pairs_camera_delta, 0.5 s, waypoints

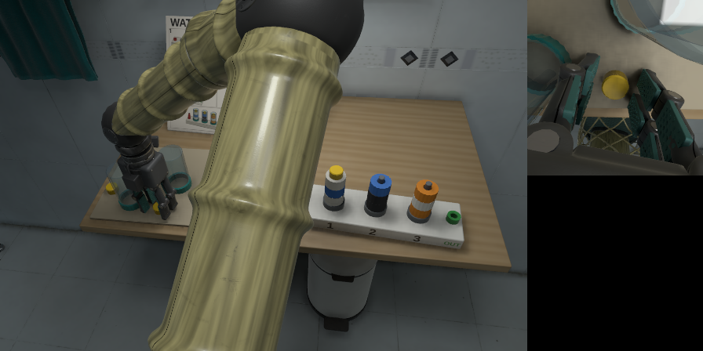R -239 63 923, 7 69 72, 91 25 -32, 44. Base. Camera 722, -6 -70 -72

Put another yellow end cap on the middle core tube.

position x=+0 y=+0 z=+0 grip=-26 | base forward=+0 left=+0 turn_left=+0.0
